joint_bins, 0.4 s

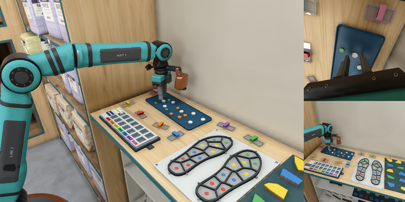R joints 1 17 81 0 82 59, 828 -16 37, 0 0 -100, 86 50 0, 27. Camera 327 -867 523, 41 79 -46, 87 -49 -7

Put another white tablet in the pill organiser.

128 129 130 128 125 128 63
